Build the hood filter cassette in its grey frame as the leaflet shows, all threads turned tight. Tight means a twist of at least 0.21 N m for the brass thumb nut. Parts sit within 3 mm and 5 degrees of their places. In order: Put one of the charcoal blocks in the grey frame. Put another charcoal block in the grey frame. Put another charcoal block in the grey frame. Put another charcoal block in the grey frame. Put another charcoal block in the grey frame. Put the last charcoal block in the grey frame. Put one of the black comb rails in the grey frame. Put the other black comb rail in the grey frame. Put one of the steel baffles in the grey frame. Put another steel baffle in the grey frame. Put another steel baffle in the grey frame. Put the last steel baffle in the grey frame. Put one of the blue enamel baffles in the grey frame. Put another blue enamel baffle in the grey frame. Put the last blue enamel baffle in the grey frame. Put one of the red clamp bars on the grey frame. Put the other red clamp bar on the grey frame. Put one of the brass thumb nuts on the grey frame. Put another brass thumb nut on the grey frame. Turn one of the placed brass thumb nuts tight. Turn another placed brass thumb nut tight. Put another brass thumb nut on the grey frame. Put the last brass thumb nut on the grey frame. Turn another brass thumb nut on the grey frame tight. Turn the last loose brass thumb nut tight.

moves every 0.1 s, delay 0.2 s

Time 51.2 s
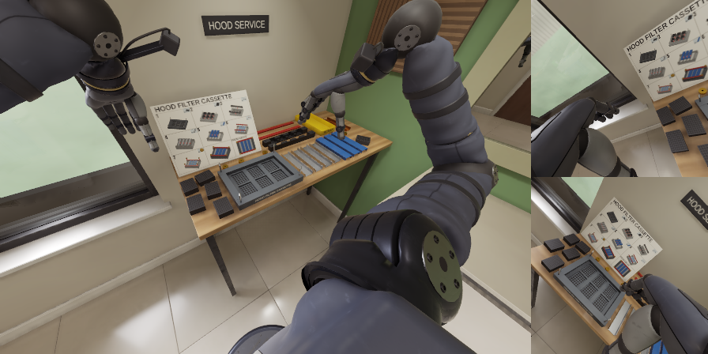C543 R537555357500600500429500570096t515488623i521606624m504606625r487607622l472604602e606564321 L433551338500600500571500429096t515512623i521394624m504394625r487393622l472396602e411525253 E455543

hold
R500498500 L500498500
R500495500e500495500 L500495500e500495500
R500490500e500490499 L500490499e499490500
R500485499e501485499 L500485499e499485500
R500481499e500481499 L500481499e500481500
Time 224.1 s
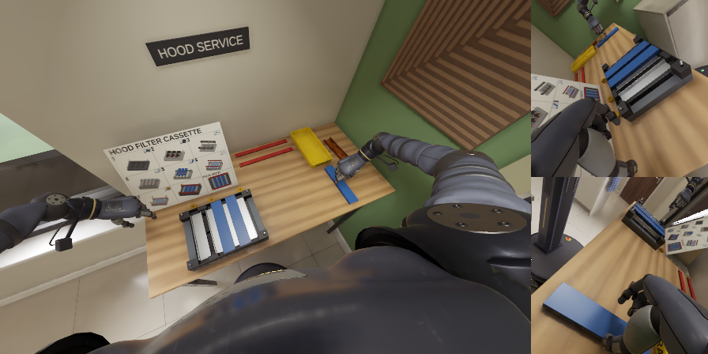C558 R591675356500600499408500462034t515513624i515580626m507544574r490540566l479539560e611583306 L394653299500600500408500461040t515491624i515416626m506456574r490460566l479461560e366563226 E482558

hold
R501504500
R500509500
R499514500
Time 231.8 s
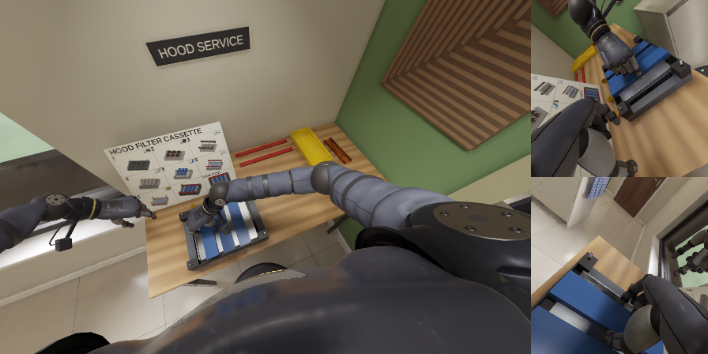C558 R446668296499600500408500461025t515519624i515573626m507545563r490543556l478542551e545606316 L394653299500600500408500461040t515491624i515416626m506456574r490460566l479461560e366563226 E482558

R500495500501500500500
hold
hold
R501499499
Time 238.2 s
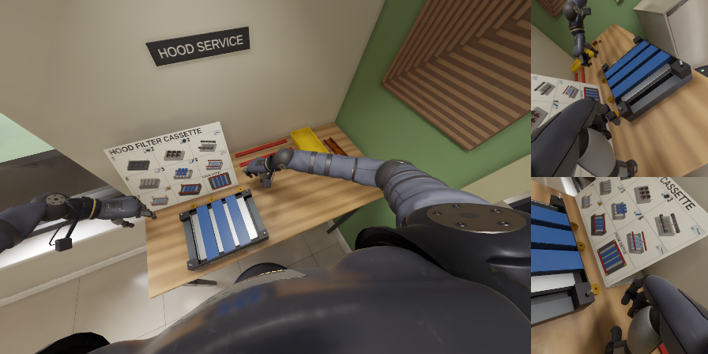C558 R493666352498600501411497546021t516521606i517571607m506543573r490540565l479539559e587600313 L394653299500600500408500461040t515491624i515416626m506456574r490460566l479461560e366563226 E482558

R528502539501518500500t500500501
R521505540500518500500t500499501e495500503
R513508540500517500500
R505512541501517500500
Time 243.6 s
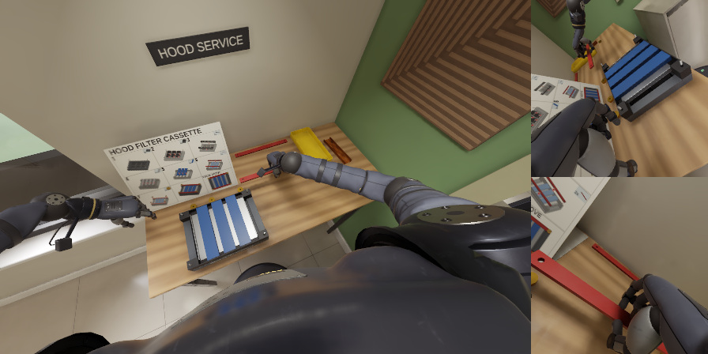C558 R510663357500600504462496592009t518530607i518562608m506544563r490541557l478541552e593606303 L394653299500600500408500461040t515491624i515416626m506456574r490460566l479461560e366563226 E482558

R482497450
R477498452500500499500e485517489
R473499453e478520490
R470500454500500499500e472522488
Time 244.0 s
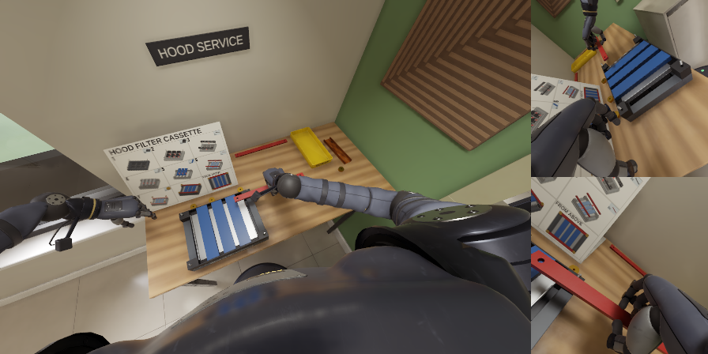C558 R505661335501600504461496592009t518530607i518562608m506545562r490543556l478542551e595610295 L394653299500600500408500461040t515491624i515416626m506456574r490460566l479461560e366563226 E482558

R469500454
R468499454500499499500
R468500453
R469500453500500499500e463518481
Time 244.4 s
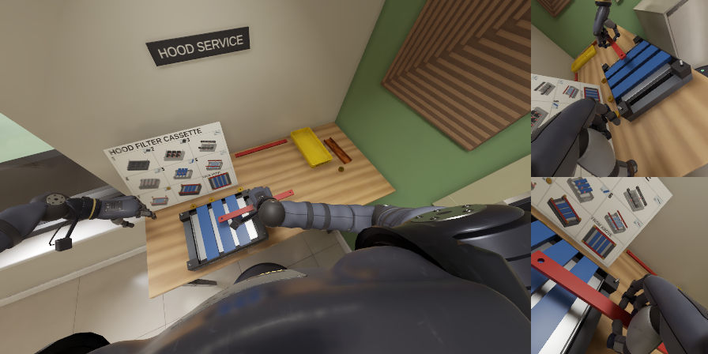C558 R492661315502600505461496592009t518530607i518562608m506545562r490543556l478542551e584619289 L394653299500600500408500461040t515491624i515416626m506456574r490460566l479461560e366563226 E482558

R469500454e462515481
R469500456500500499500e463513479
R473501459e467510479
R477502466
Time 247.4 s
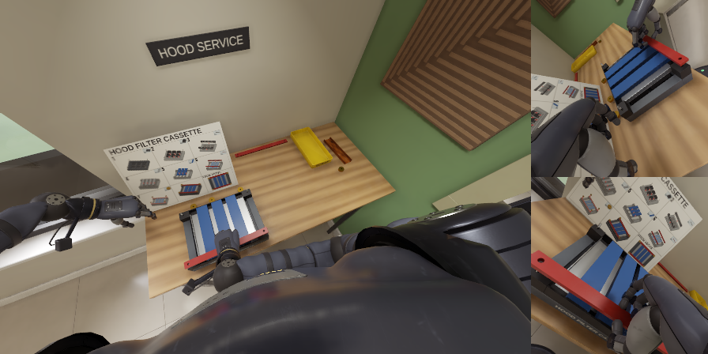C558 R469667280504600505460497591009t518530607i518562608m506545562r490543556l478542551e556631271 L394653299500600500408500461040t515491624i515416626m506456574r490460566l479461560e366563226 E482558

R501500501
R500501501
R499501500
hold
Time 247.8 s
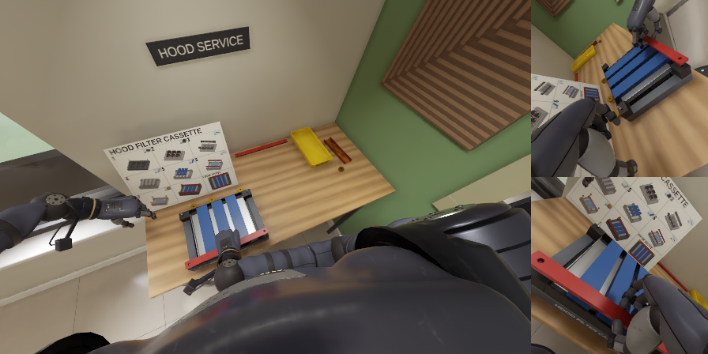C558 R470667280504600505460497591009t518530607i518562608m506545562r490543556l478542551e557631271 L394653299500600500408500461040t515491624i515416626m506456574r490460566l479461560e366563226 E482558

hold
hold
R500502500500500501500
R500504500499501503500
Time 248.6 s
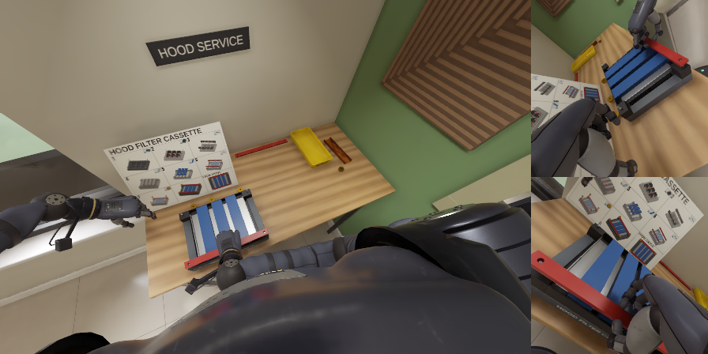C558 R469669280501600504460497592009t518530607i518562608m506545562r490543556l478542551e558631271 L394653299500600500408500461040t515491624i515416626m506456574r490460566l479461560e366563226 E482558

hold
R501500500500500501500
R501500499499501501500
hold
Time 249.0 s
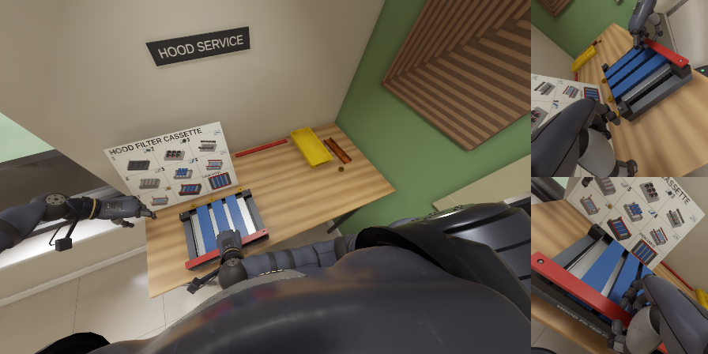C558 R469669281500600504460496591009t518530607i518562608m506545562r490543556l478542551e559631271 L394653299500600500408500461040t515491624i515416626m506456574r490460566l479461560e366563226 E482558

R500500500500500501500
R500501500t498503498
hold
hold
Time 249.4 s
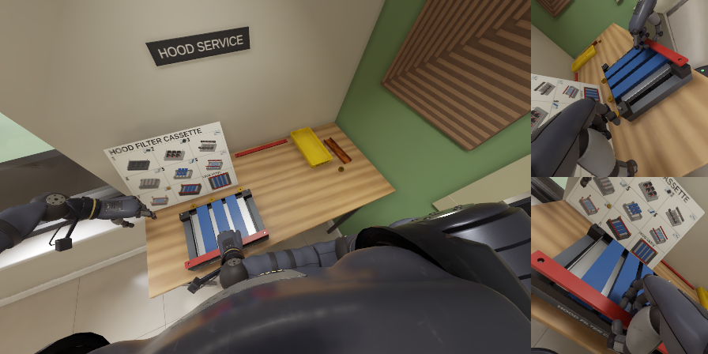C558 R469670280498600503460496592009t518530607i518562608m506545562r490543556l478542551e560631271 L394653299500600500408500461040t515491624i515416626m506456574r490460566l479461560e366563226 E482558

hold
R500501500499500501500
R499502500
R500503500
R500503500
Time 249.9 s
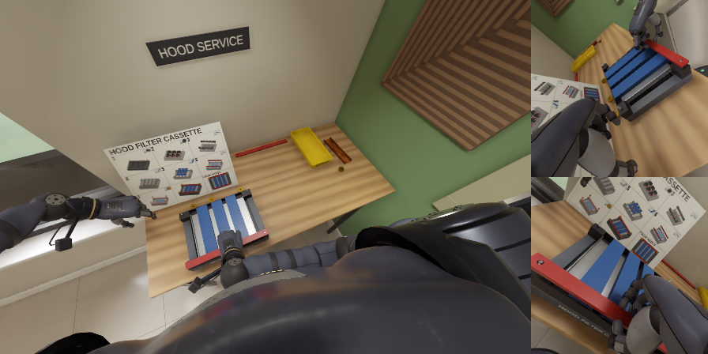C558 R469670280497600502460497592009t517530607i518562608m506545562r490543556l478542551e560631271 L394653299500600500408500461040t515491624i515416626m506456574r490460566l479461560e366563226 E482558

R501502501
R501501501
R500500501
R499500501
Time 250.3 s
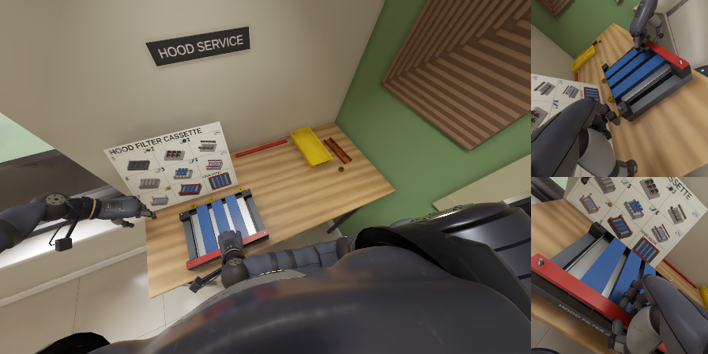C558 R469671280497600502460497592009t517530607i518562608m506545562r490543556l478542551e560631271 L394653299500600500408500461040t515491624i515416626m506456574r490460566l479461560e366563226 E482558

R498500500
R498500499e498499503
R500500499
R501500499
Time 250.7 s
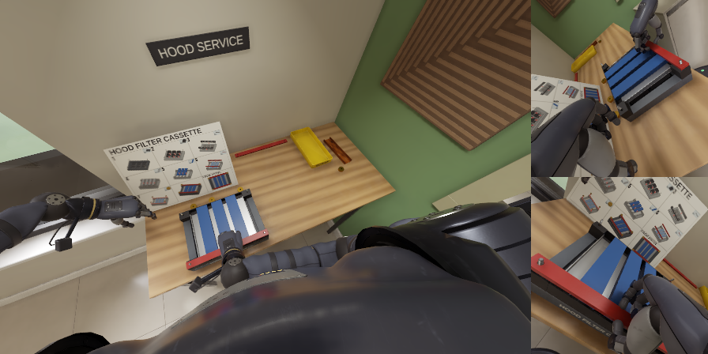C558 R469672281497600502460497592009t517530607i518562608m506545562r490543556l478542551e560631271 L394653299500600500408500461040t515491624i515416626m506456574r490460566l479461560e366563226 E482558

R502500499
R502500500
R501500501
R500501502
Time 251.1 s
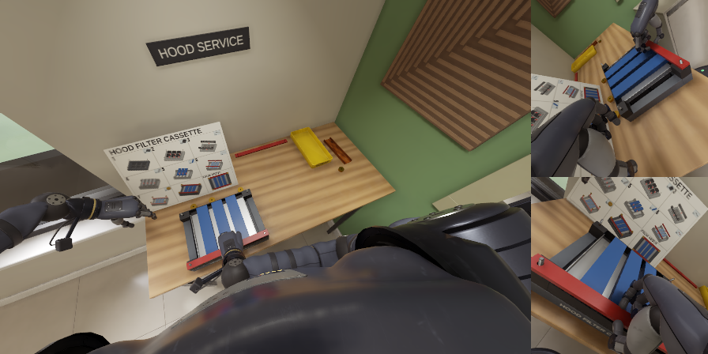C558 R469672280497600502460497592009t516530607i518563608m506545562r490543556l478542551e561631271 L394653299500600500408500461040t515491624i515416626m506456574r490460566l479461560e366563226 E482558

hold
R499501500
R499502500
R500502500
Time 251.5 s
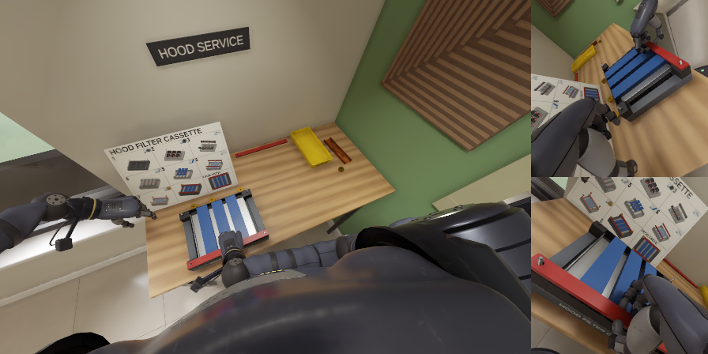C558 R469673281497600502460497592009t516530607i518562608m506545562r490543556l478542551e561631272 L394653299500600500408500461040t515491624i515416626m506456574r490460566l479461560e366563227 E482558

R500502500
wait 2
R500500500500500501500t501503498
R500498500499500502500
R501498500
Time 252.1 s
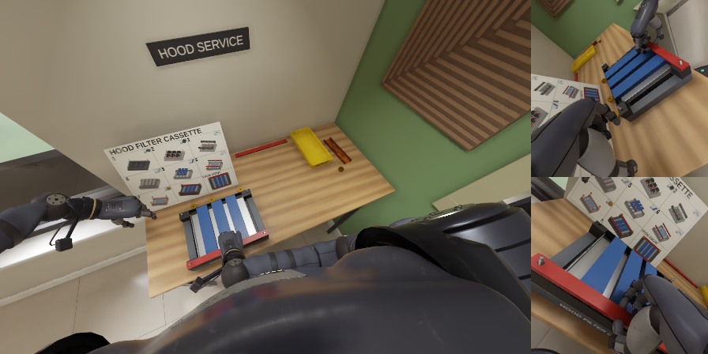C558 R469673280497600502460497592009t516530607i518563608m506545562r490543556l478542551e560631271 L394653299500600500408500461040t515491624i515416626m506456574r490460566l479461560e366563227 E482558

R501499501
R500500501
R499500500
R498500500
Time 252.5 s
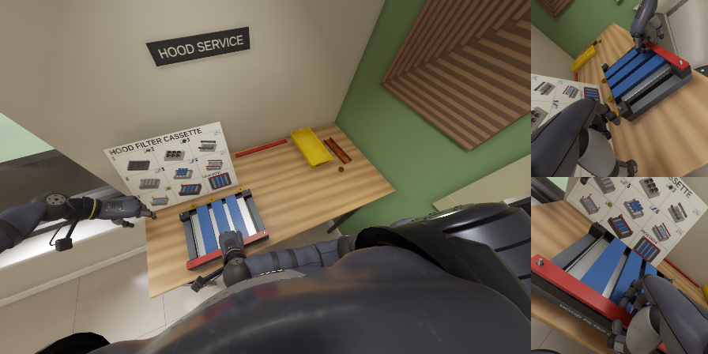C558 R469672280495600501460497592009t517530607i518562608m506545562r490543556l478542551e561631271 L394653299500600500408500461040t515491624i515416626m506456574r490460566l479461560e366563226 E482558

R499501499
hold
R501501498
hold
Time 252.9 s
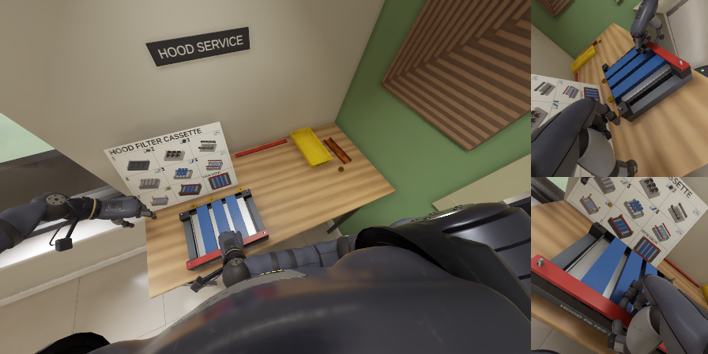C558 R469673280495600502461497592009t517530607i518563608m506545562r490543556l478542551e561631271 L394653299500600500408500461040t515491624i515416626m506456574r490460566l479461560e366563226 E482558

R501501500
R501500502
hold
R500500501
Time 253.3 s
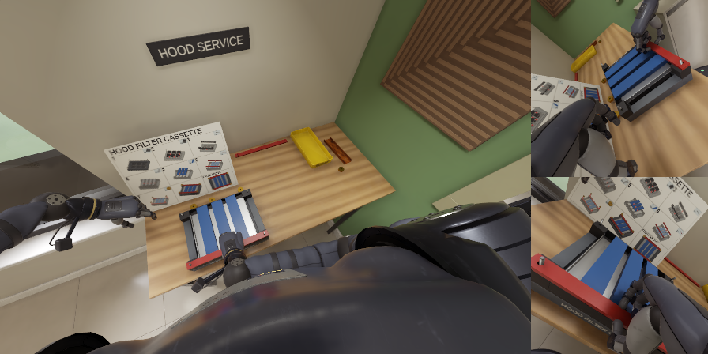C558 R469673280495600501460497592009t517530607i518563608m506545562r490543556l478542551e562631271 L394653299500600500408500461040t515491624i515416626m506456574r490460566l479461560e366563226 E482558

R499501499
R499502499
hold
R500502500
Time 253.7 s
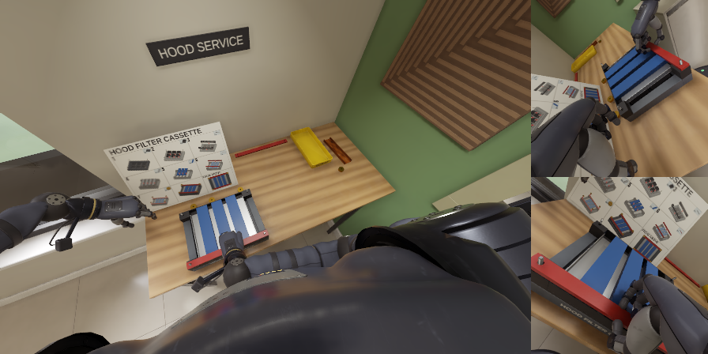C558 R469673280495600501460497592009t517530607i518563608m506545562r490543556l478542551e561631271 L394653299500600500408500461040t515491624i515416626m506456574r490460566l479461560e366563226 E482558

hold
hold
R500500500
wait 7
Rt499502499i501494498
R500501500t499501499i500497499
R500502500t500499500i500501500
Rt500498500i500502500
Rt500497501i500503500
Rt500496501i500504500
Rt500494500i499507500m500499503r500499502l500499502
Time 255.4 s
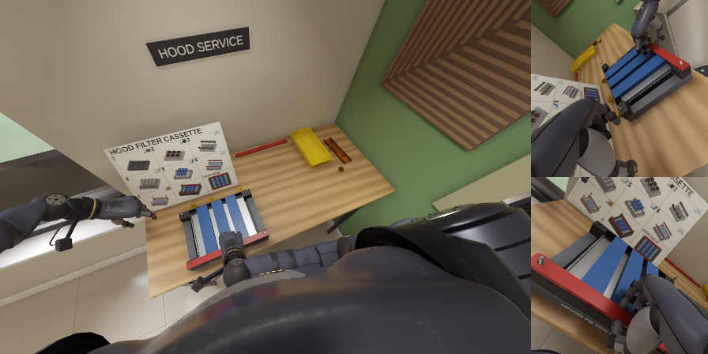C558 R469674280495600501460497592011t517529606i518564608m506545562r490543556l478542551e561631271 L394653299500600500408500461040t515491624i515416626m506456574r490460566l479461560e366563227 E482558

Rm500498507r500499504l500499503
Rt500499499i499506500m500498507l501498506
Rm500499507r500499506l500499504
R501496500i499502501m500500505l500500503
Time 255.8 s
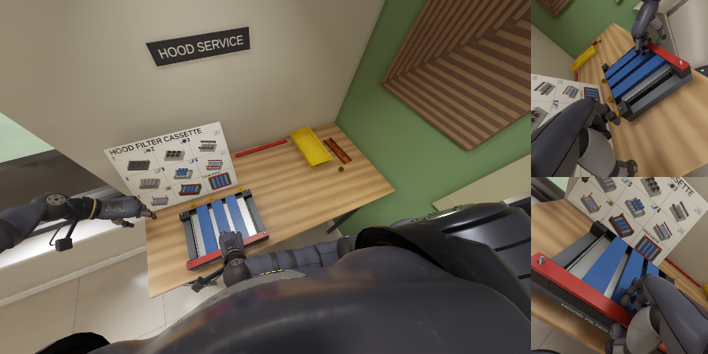C558 R469674280495600501460497592018t517523607i517569607m506544566r490542558l478541553e561631271 L394653299500600500408500461040t515491624i515416626m506456574r490460566l479461560e366564226 E482558

R501492501r500499505l500500502
R501487505i500498500m500501502r500500502
R502484510t499495500i499503499r500500502
R505487521t498488506i498512507l500500501
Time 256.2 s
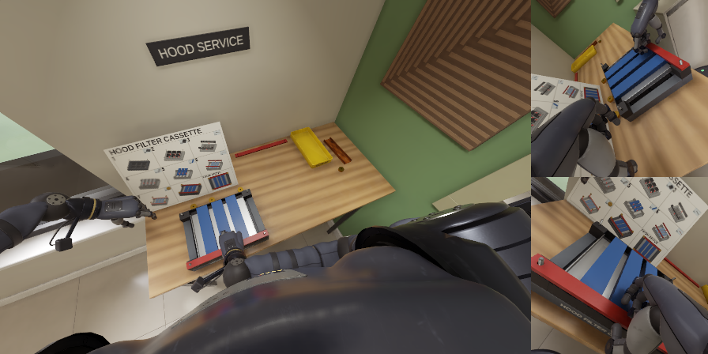C558 R469672280495600501460497592019t517524606i517572608m506543573r490541564l478540557e562631271 L394653299500600500408500461040t515491624i515416626m506456574r490460566l479461560e366563226 E482558

R508491533t498484514i498519518
R510495543t499484517i500513516e511492525
R512498550501501499500t501489512i501505508e513490528
R512499552t501495504i501502501l501499501e513489526
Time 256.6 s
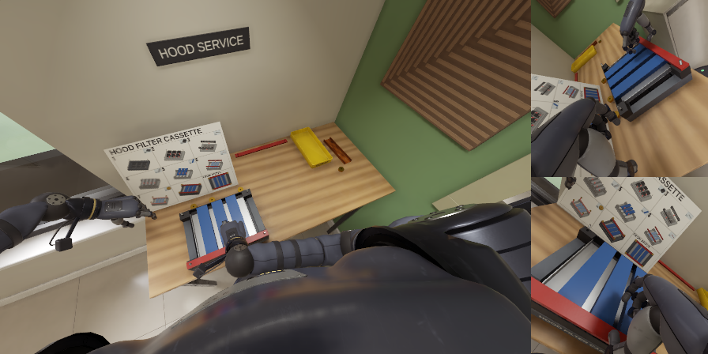C558 R471667287495600501460497592030t516516610i515580613m506544574r490541566l478540558e564630276 L394653299500600500408500461040t515491624i515416626m506456574r490460566l479461560e366563227 E482558

R512499551i500502500e513488525
R512499551t501499500
R513499552t499498500
R513499552
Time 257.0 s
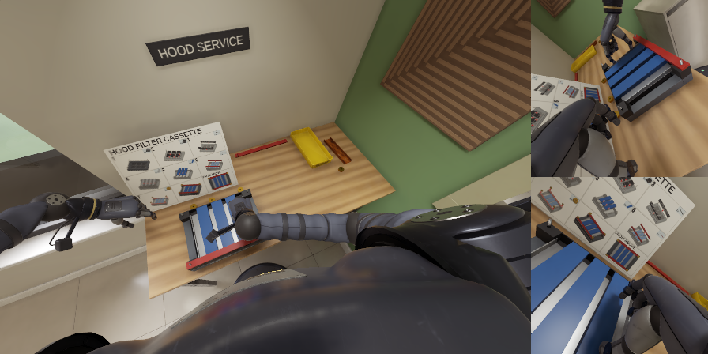C558 R476666312496600502461497592049t516503624i515591625m506544574r490541566l479539559e569625287 L394653299500600500408500461040t515491624i515416626m506456574r490460566l479461560e366563226 E482558

R513499552
R512499552t499500500e506485522
R512499552501500499500e504485522
R513499551e501486520
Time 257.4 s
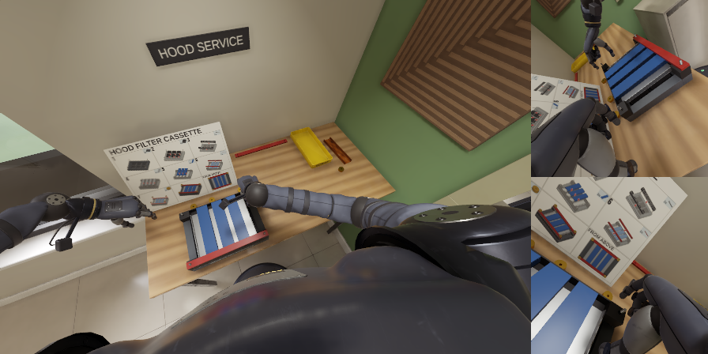C558 R481666335496600502461497592051t516501624i515592625m506544574r490541566l479539560e573619297 L394653299500600500408500461040t515491624i515416626m506456574r490460566l479461560e366563226 E482558

R513499551e500486518
R513499552500501500500e497486518
R513499551e495487518
R512499551501500500500e492487518
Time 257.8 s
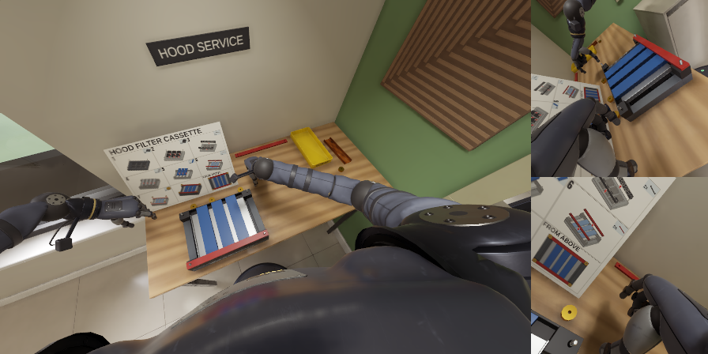C558 R487666358497600503461497592051t515502624i515592625m506544574r490541566l479539560e574613306 L394653299500600500408500461040t515491624i515416626m506456574r490460566l479461560e366563226 E482558

R512499552e489486518
R512499552e486485518
R512499551501501499500
R512499549
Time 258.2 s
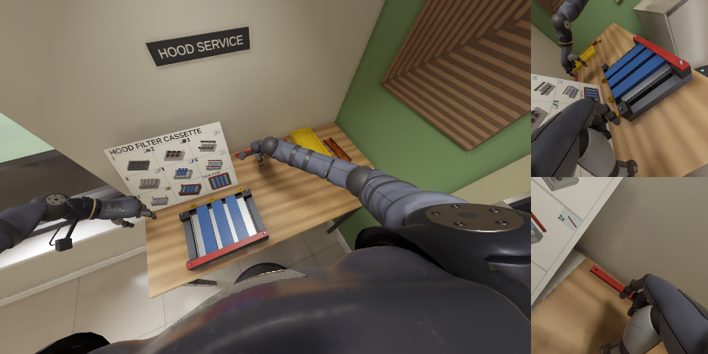C558 R492665381498600503461497592051t515502624i515592625m506544574r490541566l479539560e570606314 L394653299500600500408500461040t515491624i515416626m506456574r490460566l479461560e366563226 E482558

R511499544
R508499533
R505499521
R503500509
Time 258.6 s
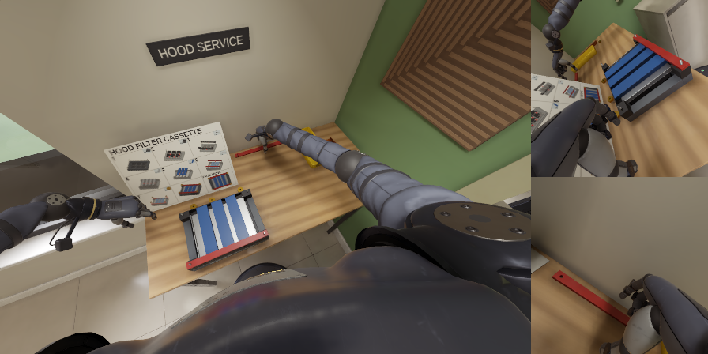C558 R497665403499600503462497592051t515502624i515592625m506544574r490541566l479539560e561600321 L394653299500600500408500461040t515491624i515416626m506456574r490460566l479461560e366563226 E482558

R501500502
hold
hold
hold
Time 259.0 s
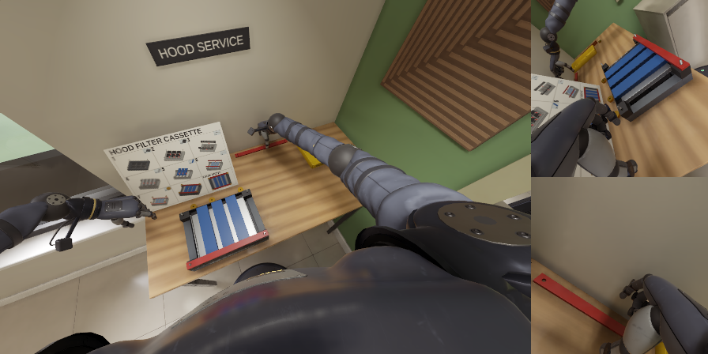C558 R499665408499600503462496593051t515502624i515592625m506544574r490541566l479539560e557597323 L394653299500600500408500461040t515491624i515416626m506456574r490460566l479461560e366563226 E482558

R500505500e501504501 L500505500e500505500
R501513500e501513501 L500513500e500514500
R501520500e501520500 L500520500e500520500
R500523500e500522500 L500523500e500522500
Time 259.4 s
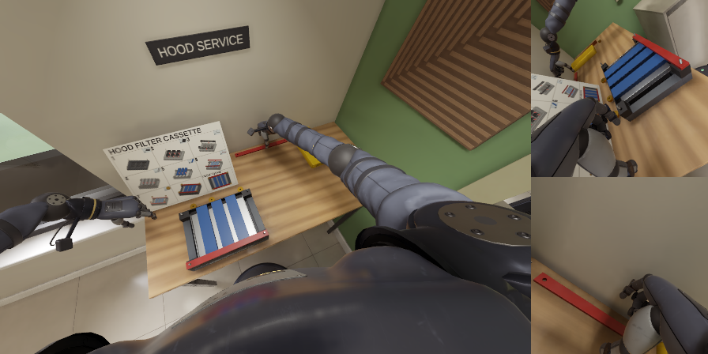C558 R498665408499600504462496592051t515502624i515592625m506544574r490541566l479539560e557596324 L394653299500600500408500461040t515491624i515416626m506456574r490460566l479461560e366563227 E482558

R500522500e500521500 L500521500e500522500
R499516500e501518500 L500516500e500518499
R500507500e501510500 L500508500
hold
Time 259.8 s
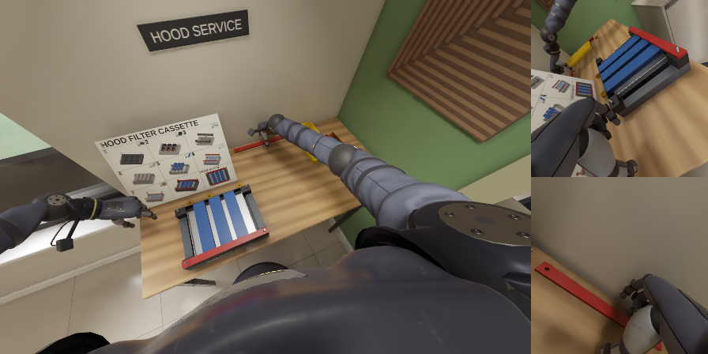C558 R499666408499600504462496593051t515502624i515592625m506544574r490541566l479539560e557597323 L394654299500600500408500461040t515491624i515416626m506456574r490460566l479461560e366564226 E482558

hold
hold
hold
R499506499498500499500
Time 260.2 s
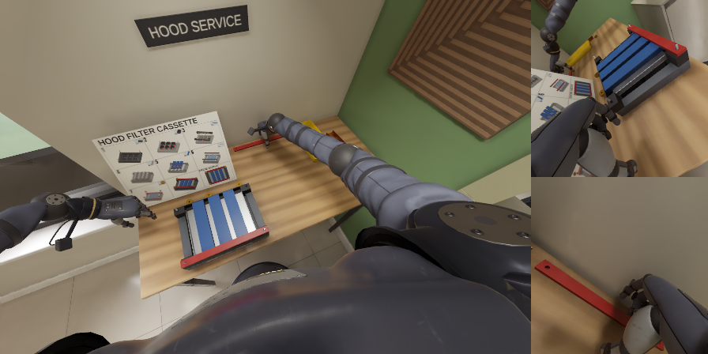C558 R499665408499600504462496593051t515502624i515592625m506544574r490541566l479539560e557597324 L394653299500600500408500461040t515491624i515416626m506456574r490460566l479461560e366563226 E482558

R498512498497500499500
R498514498498500499500
R501513497
R503509492499500500500
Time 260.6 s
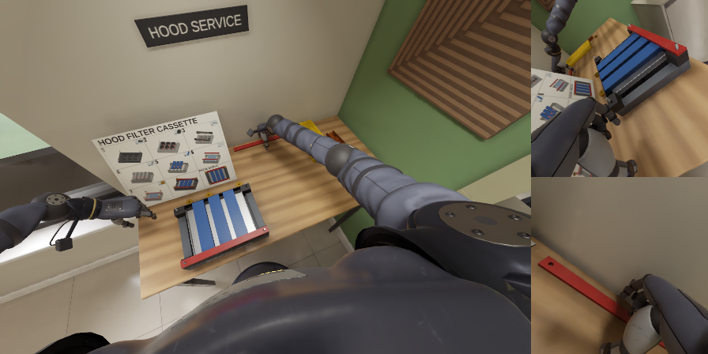C558 R498668408500600501462499593051t515502624i515592625m506544574r490541566l479539560e555597323 L394653299500600500408500461040t515491624i515416626m506456574r490460566l479461560e366564226 E482558

R505505488
R506502487
R506501487
R504500490
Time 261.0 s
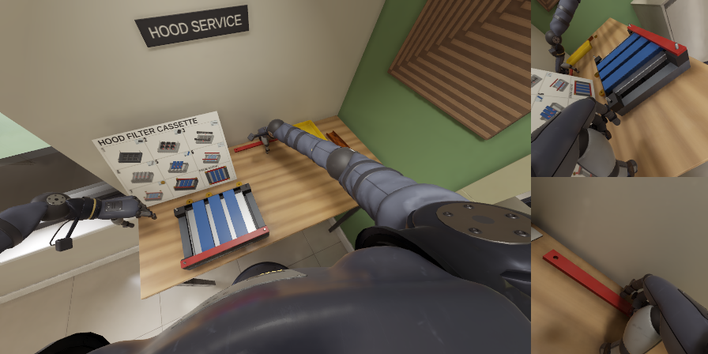C558 R499671405500600500462500593052t515502624i515593625m506544574r490541566l479539560e556599322 L394653299500600500408500461040t515491624i515416626m506456574r490460566l479461560e366564226 E482558

R502499494i499498500
R501496498
R500493501t501502499
R499492504t501508494
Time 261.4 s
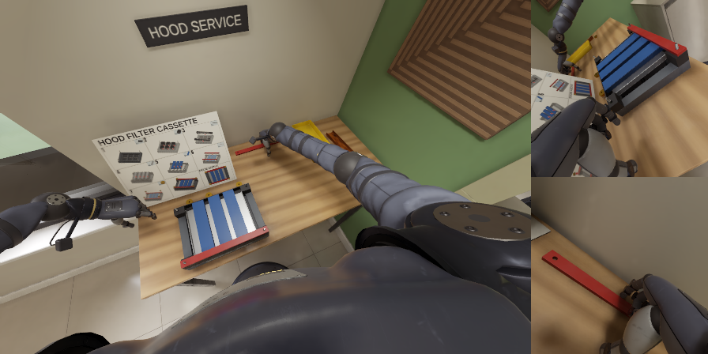C558 R501671400500600500462500593051t515502624i515592625m506544574r490541566l479539560e561601320 L394653299500600500408500461040t515491624i515416626m506456574r490460566l479461560e366564226 E482558

R497492507501500500500t501513485
R497493509502500501500t500511484
R497495510t501510488i501500500
R496496510501500500500t499499500i501495498
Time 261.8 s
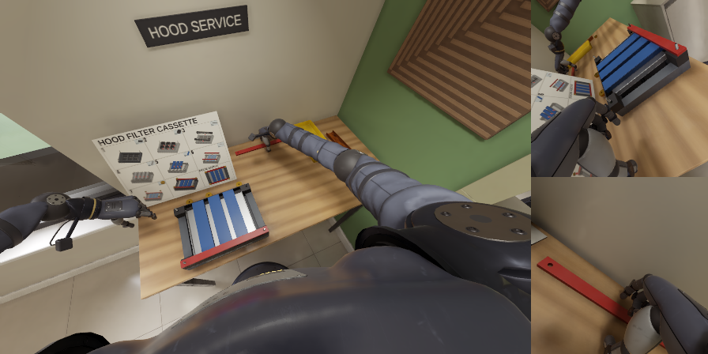C558 R500668403500600501462499593039t516513615i514591625m506544574r490541566l479539560e561600321 L394653299500600500408500461040t515491624i515416626m506456574r490460566l479461560e366564226 E482558

R496497509501500500500t500501502i501489496m500500498r500500498l500500498
R498497506501500501500t500503498i500493489m500500501r500499500l500501500
R499498503501500501500t501501496i501492484m500500501l500500501
Rt500499497i501494487r500500501l500500501
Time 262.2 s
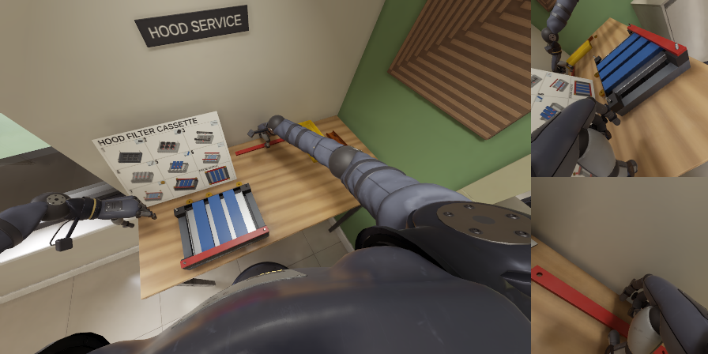C558 R499666407499600502462498593032t516517610i515582622m506544573r490541565l479539559e557598323 L394653299500600500408500461040t515491624i515416626m506456574r490460566l479461560e366564226 E482558

R500500500t500501499i500495495
R500500500t500504500i499501503m500500499r500500499l500500499
Rt500503500i500497500m500499500r499500500l501500500
Ri501497498m500500499
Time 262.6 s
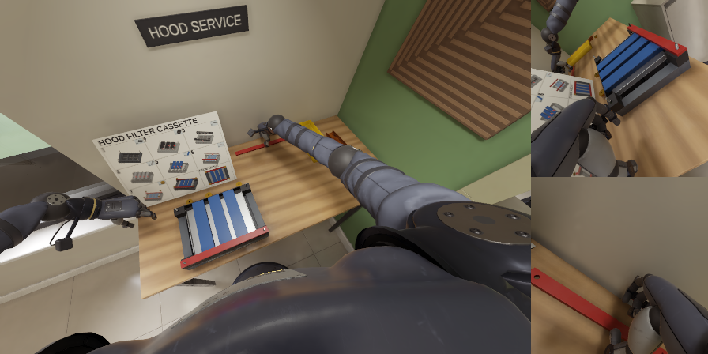C558 R498666407498600503462497593027t516518606i516575608m506544575r490540566l479539560e557598323 L394653299500600500408500461040t515491624i515416626m506456574r490460566l479461560e366564226 E482558

Rt500502499i501494496m500500497r500501498l500500498
Rt501500500i500499499m500501500r501500500l500500501
Rt500499500i500498500m500500501l500499500
R500501500t500501500i500497500m500500499r500500498l500500499
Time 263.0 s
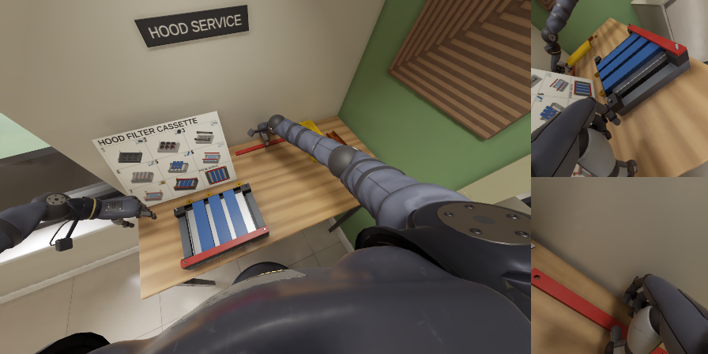C558 R498666407498600503462497593021t516522606i517571607m506544572r490540565l479539558e557598323 L394653299500600500408500461040t515491624i515416626m506456574r490460566l479461560e366564226 E482558

R501504500t500500501i500501500m500500501r499500501l501500500
R501508501t500500501l500500501
R501515500501499499500t500499500r500500502
R501519500
R501518500500500500500
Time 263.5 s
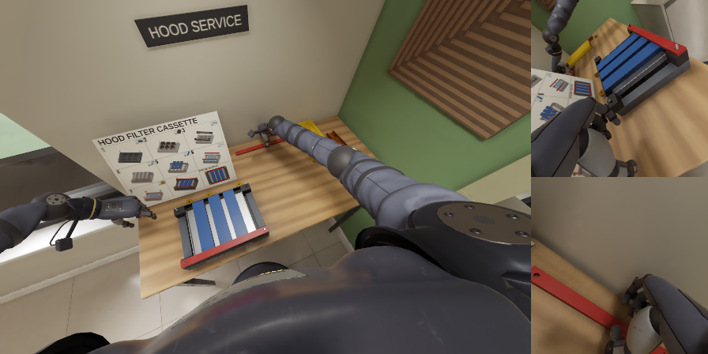C558 R499668408498600503462497593021t517522607i517572607m506544574r490540566l479539559e556598323 L394653299500600500408500461040t515491624i515416626m506456574r490460566l479461560e366564226 E482558

R500514500
R500509500
R500505500t500504500i500496500
Rt501505500
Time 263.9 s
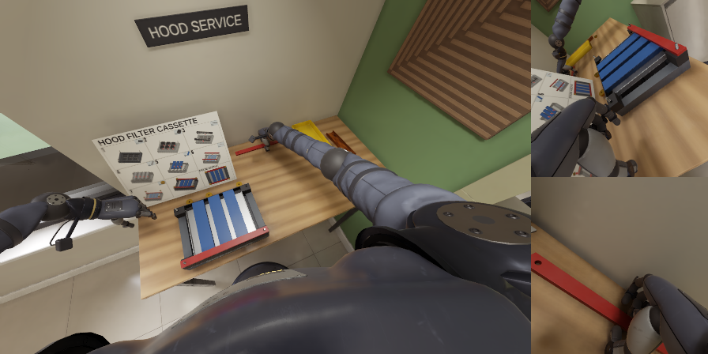C558 R499675408499600503462497592022t517521606i517573607m506544574r490540566l478539560e551599322 L394653299500600500408500461040t515491624i515416626m506456574r490460566l479461560e366564226 E482558

Ri501495500
Ri501495500
hold
Rt500502501i500496501
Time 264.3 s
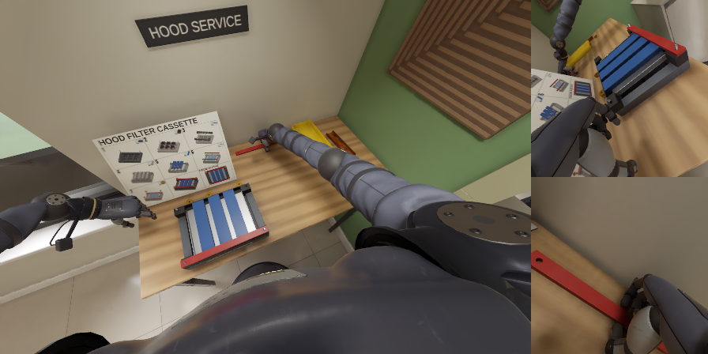C558 R499676408499600503462496592016t517525606i517569607m506544574r490540566l478539560e550599322 L394653299500600500408500461040t515491624i515416626m506456574r490460566l479461560e366564227 E482558

Rt500503501i500496501
Ri500495500
Rt501504500i501495500
Rt501500500i500499500
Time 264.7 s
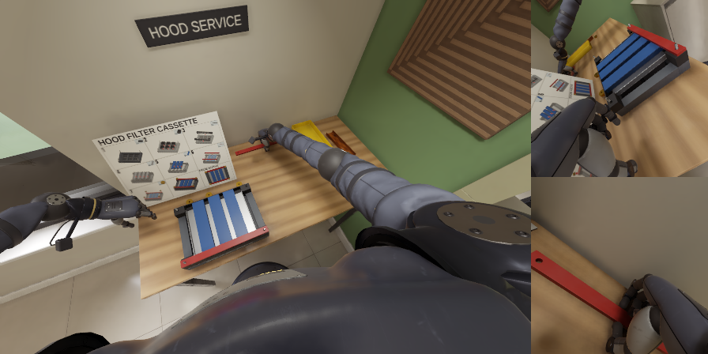C558 R499676408499600503462496592012t517527606i518564608m506544574r490540566l478539560e550599322 L394653299500600500408500461040t515491624i515416626m506456574r490460566l479461560e366564227 E482558

Rt501502499i501497498m500500499r500500499l501501499
R501501500t500504498i500496497m500500497r500500497l501500497
R500492500l501500497
R500480499t500504499i501494498m500500497r500500497l501500497
R502466497m500500497r500500497l501500497e529494504
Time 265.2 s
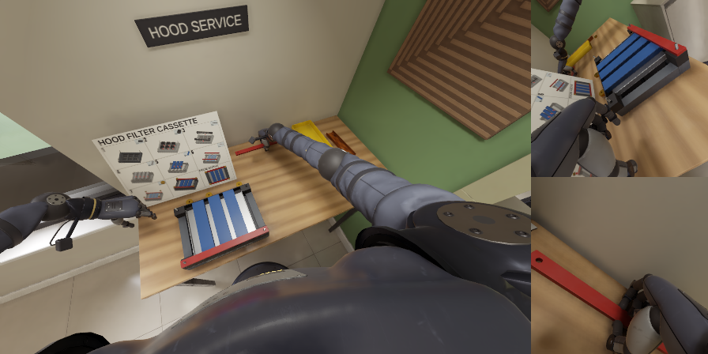C558 R499676408499600503462497592009t518529606i518562608m506544572r490540564l479539558e550599322 L394653299500600500408500461040t515491624i515416626m506456574r490460566l479461560e366564227 E482558

R504458491
R508460481500499500500m500500497r500500497l500500498
R512468471
R514477463m500500497r500501497l500500498
